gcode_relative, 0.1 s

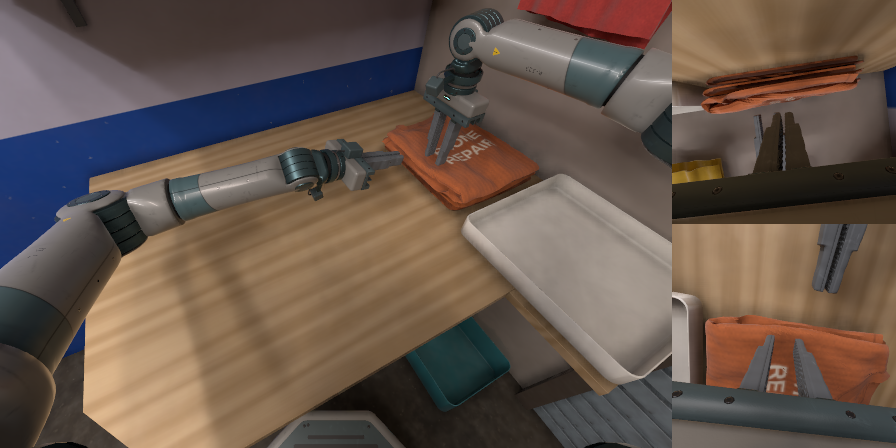R 721 -243 901, 2 1 -100, 87 49 2, 28. L 708 -144 901, 47 -84 -26, 87 49 1, 5. Base. Head 0 50. Camera 134 -1 1346, 64 0 -77, 0 -100 0

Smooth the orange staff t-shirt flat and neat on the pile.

T1 G91 G1 X-6.3 Y-4.5 Z-1.6
T2 G91 G1 X0.0 Y0.0 Z0.0 A0.0 B0.0 C0.0 S7.4
